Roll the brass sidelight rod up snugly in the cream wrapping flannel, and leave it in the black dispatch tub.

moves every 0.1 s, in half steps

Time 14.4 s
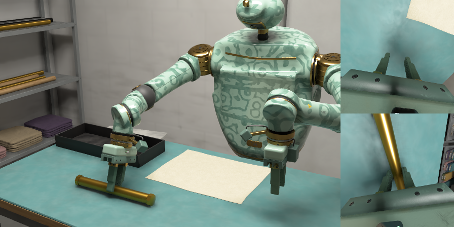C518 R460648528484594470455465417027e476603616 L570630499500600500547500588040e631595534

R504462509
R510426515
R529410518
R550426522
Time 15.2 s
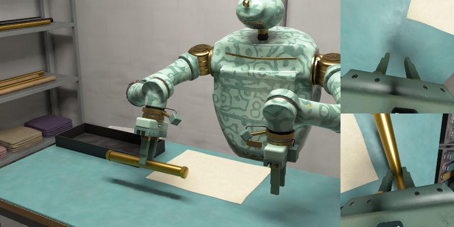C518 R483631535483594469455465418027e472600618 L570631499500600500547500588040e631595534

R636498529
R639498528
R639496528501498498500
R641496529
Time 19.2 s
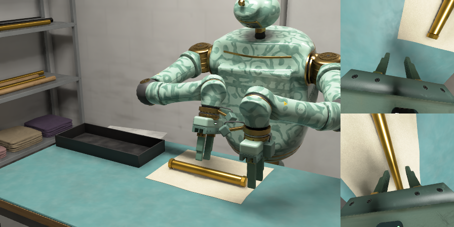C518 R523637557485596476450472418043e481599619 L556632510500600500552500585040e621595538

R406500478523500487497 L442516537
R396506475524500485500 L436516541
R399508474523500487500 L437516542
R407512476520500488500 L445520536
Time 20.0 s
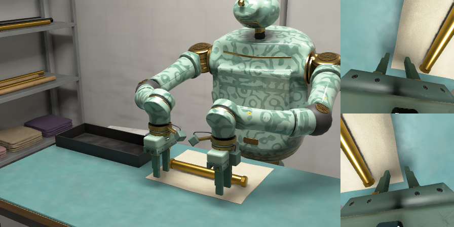C518 R493646549501600500448500415040e481599620 L538644521500600500552499585040e605600544

L499510502
hold
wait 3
L502498501
hold
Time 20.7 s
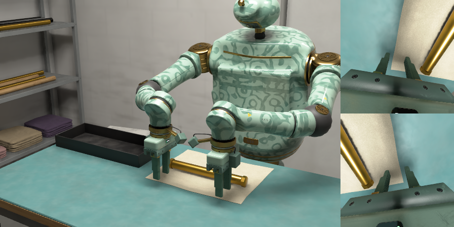C518 R493647549500600500448500415040e481600620 L538644521500600500552500585040e605601544

hold
R504510500 L502508501
R507518499 L500518500
R506522501 L500522500
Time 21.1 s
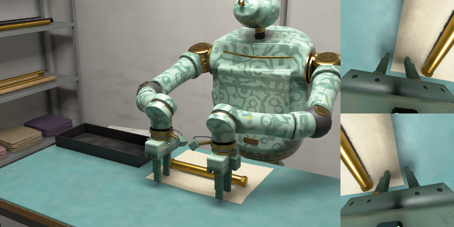C518 R494649549499600500448500415040e482601620 L538646521500600500552500585040e605602545

R504518502 L499518502
R502510501
R500504500
hold
hold
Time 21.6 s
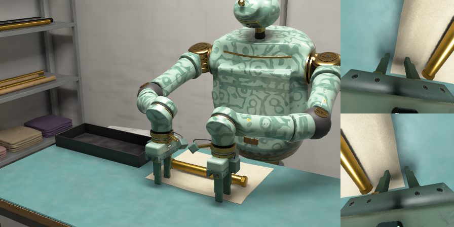C518 R494651549500600500448500414040e482602620 L538648521500600500552500585040e605603545

R500504500500500500460 L500502500500500500460
hold
hold
hold
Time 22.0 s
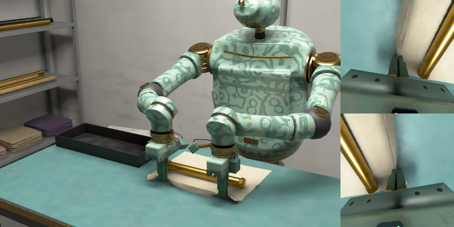C518 R494651549500600500448500414002e482602619 L537648521500600500552500585002e605603545

hold
hold
R507486513 L510486512
R516470526 L518470525497500501500
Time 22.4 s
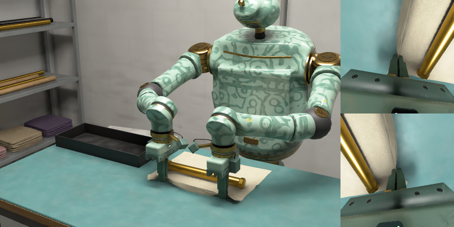C518 R495650550500600500448500415002e481602620 L538648522500600500552500585002e606603545

R519460533497500501500 L523458534
R520460535497500501500e475492521 L523458537497500501500
R520466535493500505500 L522466536493500505500e536496487
R522472536486500509500 L522474536486500509500
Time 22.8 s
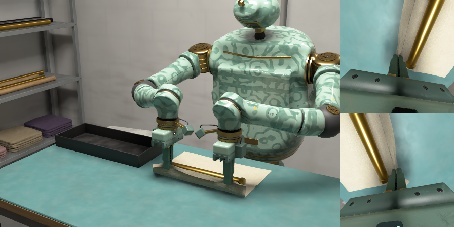C518 R499643556498600496448496415002e476600625 L542640529498600496552504585002e613601541

R523480537480500512500 L522480536480500512500
R522488536475500514500 L522484536476500517500
R521498534470500518500 L520496535469500520500
R520502531466500521500 L519504533466500523500
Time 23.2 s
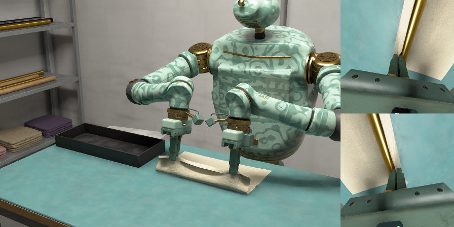C518 R503640563487597479450475417002e470602633 L547637536487597479550525583002e623604540

R516508529464500522500 L516506529466500523500
R514510525466500521500 L514510525466502521500e532540512
R512516520470500518500 L511514522470500518500e526542516
R511518517473500517500 L511516517471500516500
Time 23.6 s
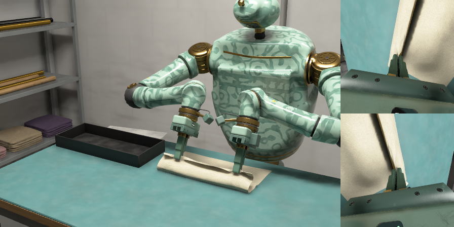C518 R506642568475588459455452425002e468609640 L550640541475588459546548575002e630611542

R511518517473500517500 L511516517473500517500
R510516516474500516500 L510516516474500516500
R506510510484500510500 L505510512484500510500
R503502504494500503523 L501502503494500503523
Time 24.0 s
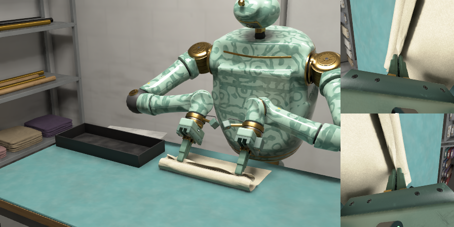C518 R508646571466575443461434436002e469615644 L552643544466575443539567564002e634618545

R497486494 L497488494
R493476487501500498532 L494476486501500498540
R489478490510500494500 L494478486510500494530
R489486494523500487504 L498486487524500485505
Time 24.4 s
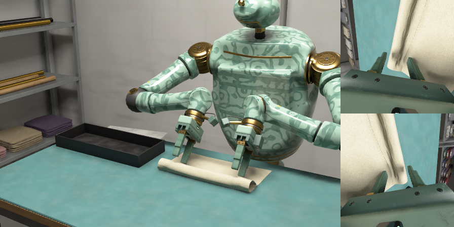C518 R507643570466575443461434436055e468613643 L551640542466575443539566564055e633615544

R485490494544500476500 L501492485543500473500
R483494493562500465500 L503494481559500461500
R480494494571500456500 L501494480571500456500
R480494494572500454494e516450448 L501496480572498457494
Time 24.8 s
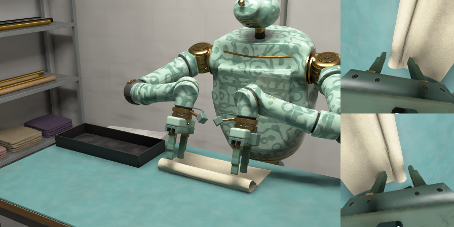C518 R503641568486597479450475417058e468602636 L551639538488597479551524583058e626604540

R483494493571500456500e530458439 L502496483570498458500
R485500494567500458492e540458433 L503500486567500458488
R490510497553500467500 L503508490553500467500
R497518501537500477500 L501518498537498477500
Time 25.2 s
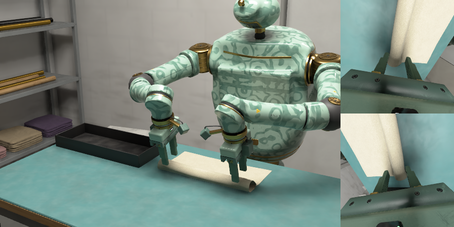C518 R500641567515596525451529418044e475594623 L551639535515596525550471581044e612594540

R506530510520502488500 L507530508520498488500
R509536514 L509536514
R505528512 L508528511
R503510506499500502460 L503510506500500500460
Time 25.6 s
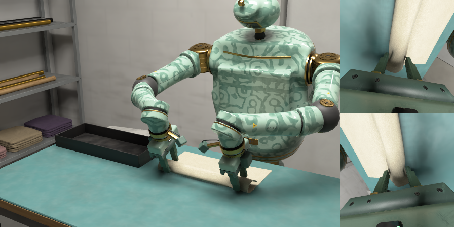C518 R501648569521592534452539421044e478597622 L552645537520592533548461579044e609597542

R501500503500500500460 L501500503500500500460
R502500501500500500464 L502500501500500500460
R500502500 L500500500500500500490
L500500500500500500490
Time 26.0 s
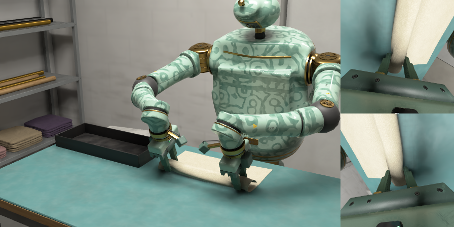C518 R501647569520592533452539421034e478596622 L552645537520592534548461579034e609597542

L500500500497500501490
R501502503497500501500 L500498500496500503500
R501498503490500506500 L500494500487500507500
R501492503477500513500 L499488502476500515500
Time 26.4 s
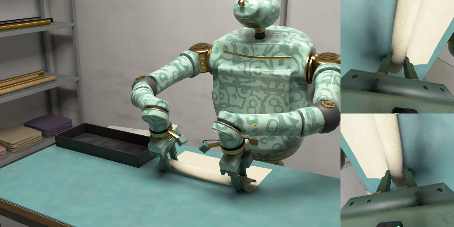C518 R501647569519593532452537421033e476597623 L552645537520592533548462579034e610597541

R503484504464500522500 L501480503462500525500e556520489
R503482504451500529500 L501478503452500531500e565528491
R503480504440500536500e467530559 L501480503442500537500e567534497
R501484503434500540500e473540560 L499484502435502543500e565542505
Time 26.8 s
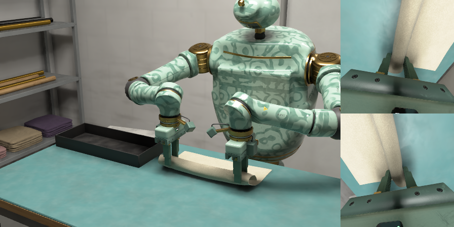C518 R501644569498600498448497415032e469601633 L552642537499600498552502586033e623602539

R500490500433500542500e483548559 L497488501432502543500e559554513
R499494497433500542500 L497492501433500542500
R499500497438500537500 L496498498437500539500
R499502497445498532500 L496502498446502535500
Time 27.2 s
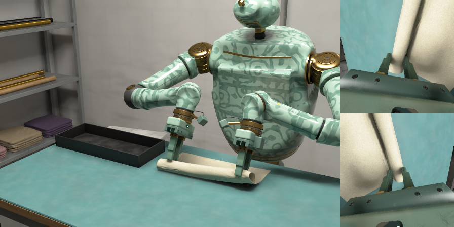C518 R501643569471584453456445429010e467611645 L552641537472584453543554572033e634614543

R497506496457500527500 L497504496456500529500
R497510494466500521500 L497506496466500521500
R495512493480500512500 L496508495480500512500
R496512491495500504500 L495508493494500503500
